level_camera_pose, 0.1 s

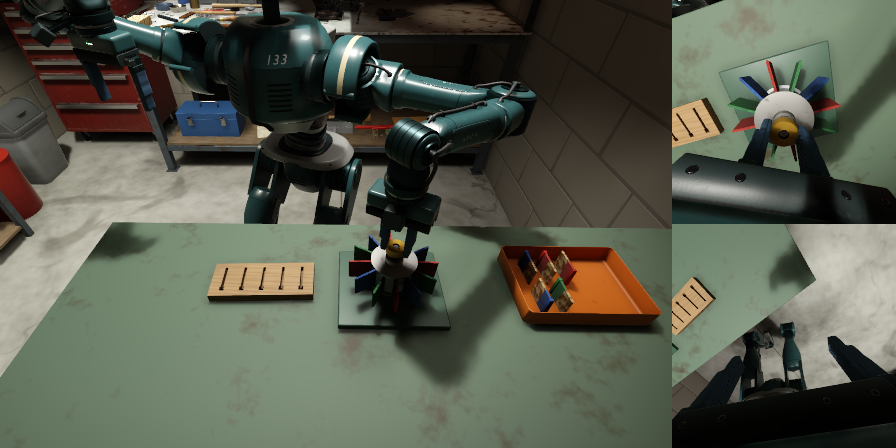R -418 289 686, 0 100 0, -91 0 41, 110. L 108 467 451, 0 100 0, 87 0 -49, 33. Base. Camera 598, 0 67 74, 100 0 0
R396572421500600500409500541110 L527617363500600500587500451033 B500500500

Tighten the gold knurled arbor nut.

L527617362500600500587500451020
